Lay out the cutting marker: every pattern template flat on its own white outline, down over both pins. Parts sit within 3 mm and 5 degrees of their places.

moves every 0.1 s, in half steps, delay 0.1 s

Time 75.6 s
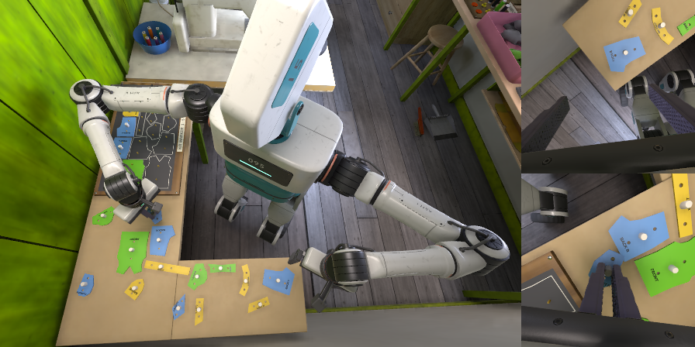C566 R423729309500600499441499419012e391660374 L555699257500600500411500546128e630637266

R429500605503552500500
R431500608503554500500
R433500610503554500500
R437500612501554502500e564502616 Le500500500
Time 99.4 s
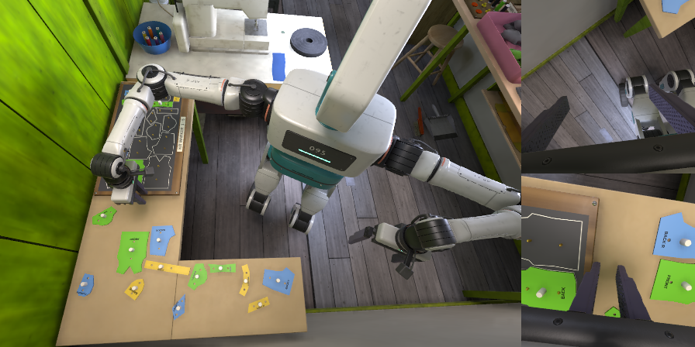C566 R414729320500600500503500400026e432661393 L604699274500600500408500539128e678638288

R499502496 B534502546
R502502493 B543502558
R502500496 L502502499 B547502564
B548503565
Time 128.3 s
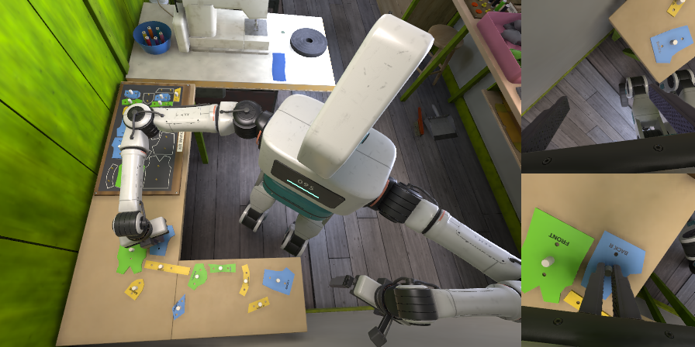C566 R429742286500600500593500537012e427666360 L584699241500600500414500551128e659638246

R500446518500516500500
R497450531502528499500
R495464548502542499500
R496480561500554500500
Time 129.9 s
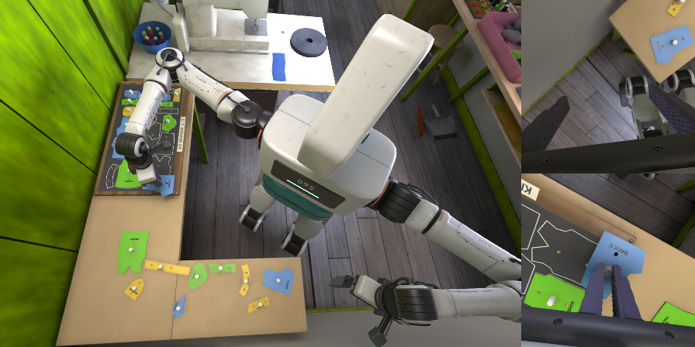C566 R425729338500600499529499404012e445659411 L584699241500600500414500551128e659638246

R493500576501568502500
R493500576501568502500
R493500576502568499500
R493500576502570499500
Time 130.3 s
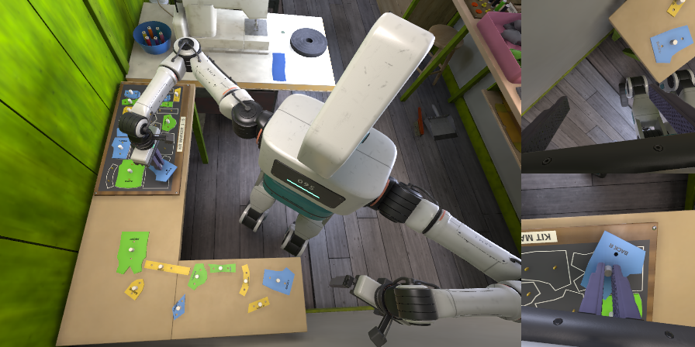C566 R423729355499600499477499403012e457658423 L584699241500600500414500551128e659638246

R493500576500570500500e554500534
R494500575500568500500
R495502569500562500500
R495506563502556499500
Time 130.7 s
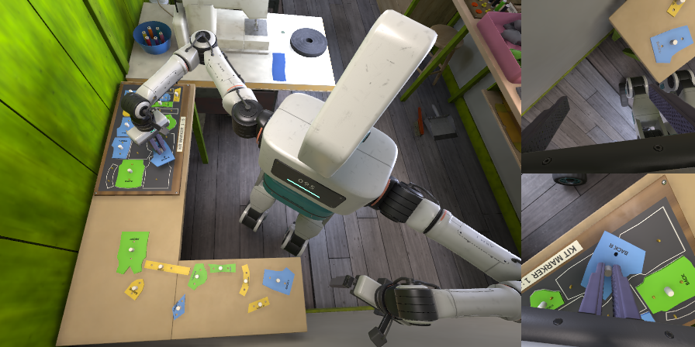C566 R422729372500600499430499428012e469657430 L584699241500600500414500551128e659637246

R495510551502546499500
R496514539501536502500e522504508
R497516528501526502500
R500516518500516500500
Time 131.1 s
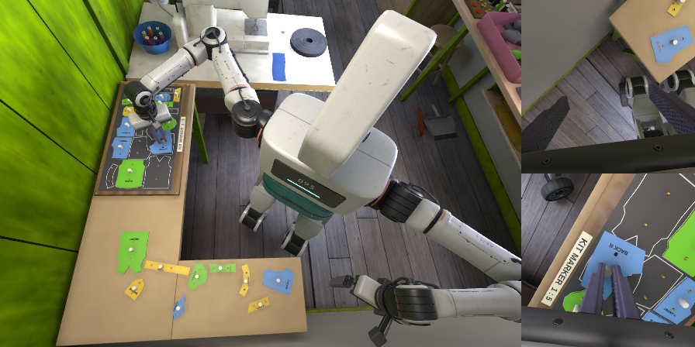C566 R421731383500600500409500458012e476656434 L584699241500600500414500551128e659637246

R499516511500508500500
R498514504500504500500
hold
R500502500
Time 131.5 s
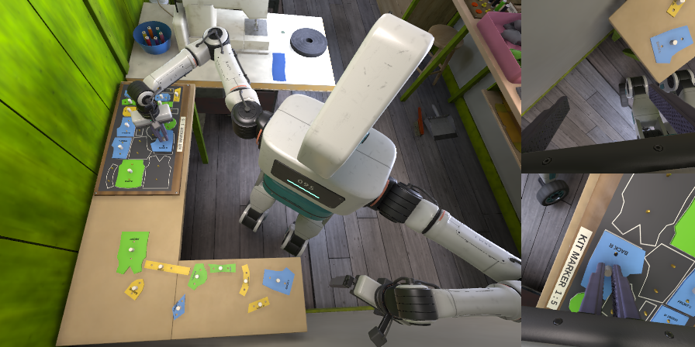C566 R421735386500600500406500466012e478657434 L584699241500600500414500551128e659638246

hold
hold
R500506500
R500512500
R499514498
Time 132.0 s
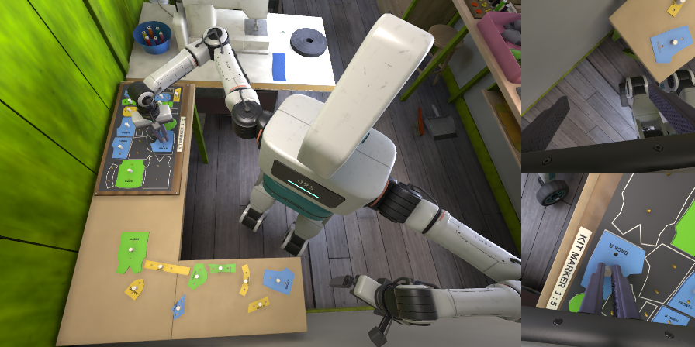C566 R421735386500600500406500466012e478657434 L584699241500600500414500551128e659638246

R500516500
R500514500
R500510500
R500506500
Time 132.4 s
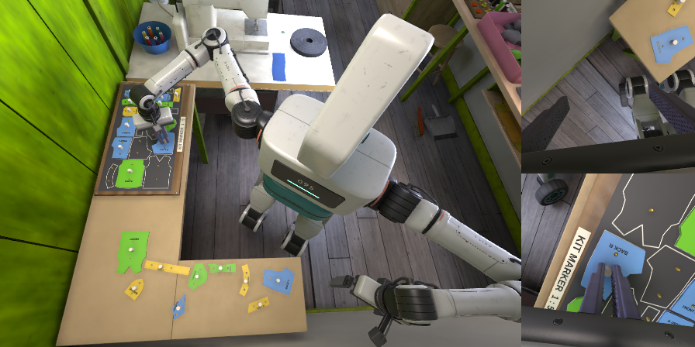C566 R420739386500600500406500466012e477657434 L584699241500600500414500551128e659638246

hold
hold
R500500500500500500514
hold
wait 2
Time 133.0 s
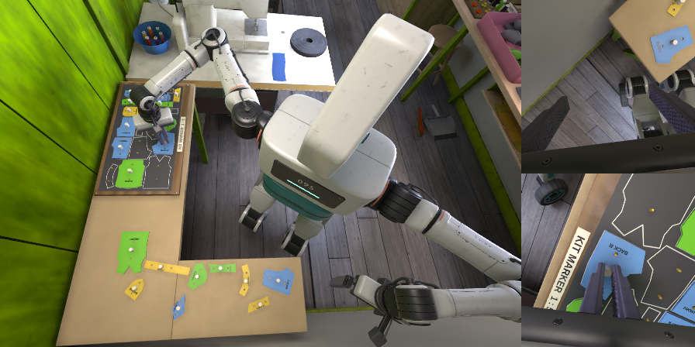C566 R420739386500600500406500466012e477657434 L584699241500600500414500551128e659638246

hold
hold
hold
R500496500
R501484494
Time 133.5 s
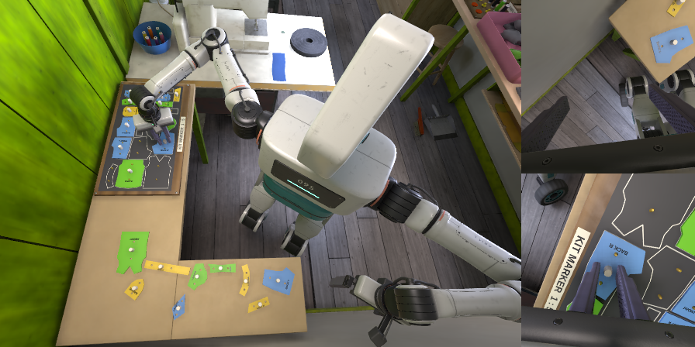C566 R420739386500600500406500466026e477657434 L584699241500600500414500551128e659638246

R499470486e497504500
R495466463
R492472437
R489482411
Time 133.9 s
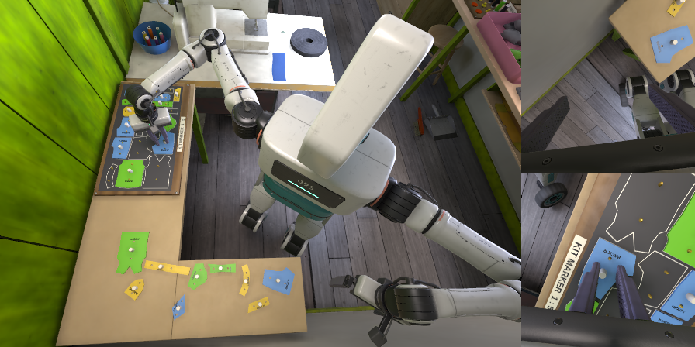C566 R420733380500600500406500466026e475657433 L584699241500600500414500551128e659638246

R486488392e414510452
R486492382e410514442
R483498379
R485500378
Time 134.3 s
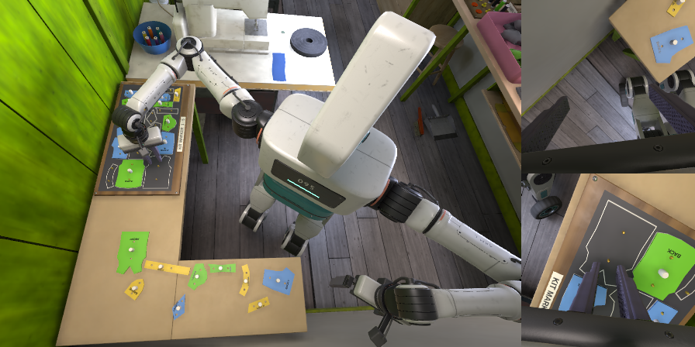C566 R417731356500600500406500466026e457658423 L584699241500600500414500551128e659637246

R485500378
R486500379
R485500381
R485500381
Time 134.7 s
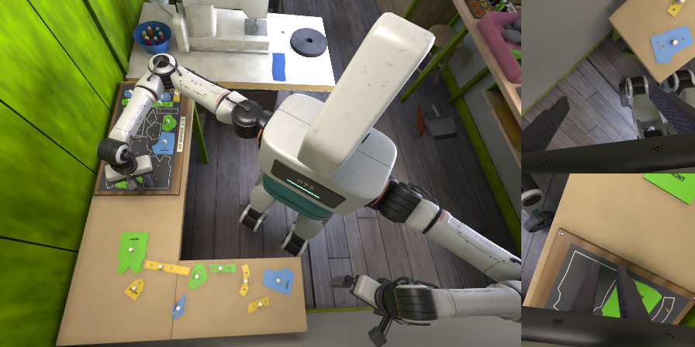C566 R413731329500600500406500466026e439659403 L584699241500600500414500551128e659637246

R485500378
R485500378
R483500379
R485502388e485500393
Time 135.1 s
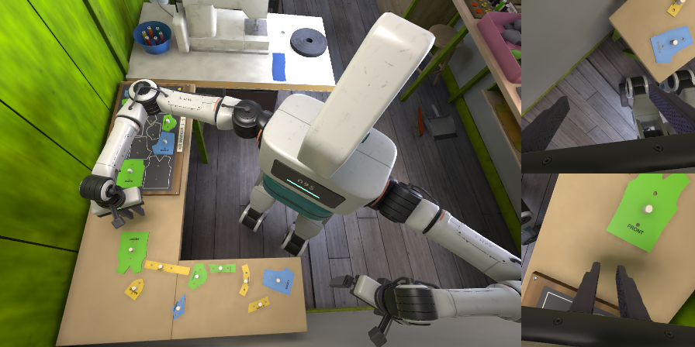C566 R410731303501600501406501466026e429662378 L584699241500600500414500551128e659637246

R487506399
R488514416
R492524437
R494532458
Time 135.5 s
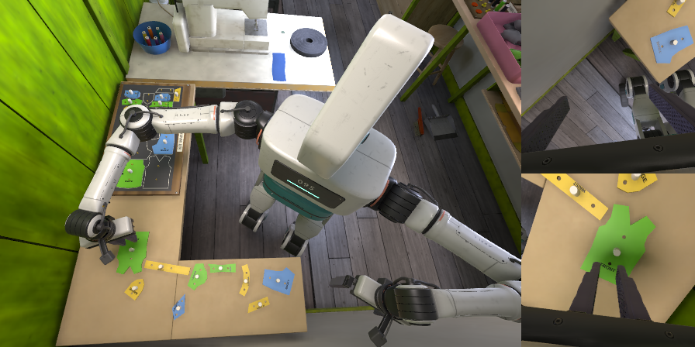C566 R408733282501600500406501466026e427663356 L584699241500600500414500551128e659638246

R495536475
R497536487
R499532496
R500522500
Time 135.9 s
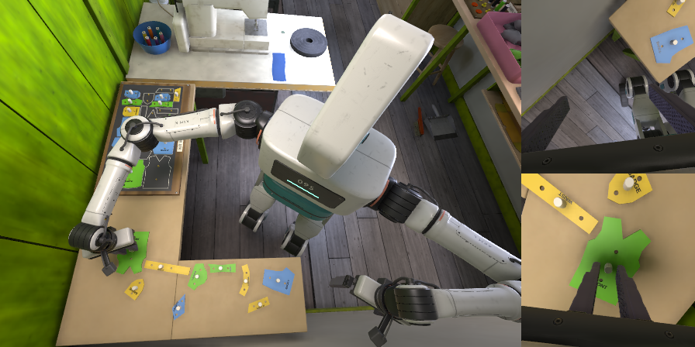C566 R407741277500600500406500466026e428666349 L584699241500600500414500551128e659638246

hold
R498502501
hold
hold
R500500500500500500483
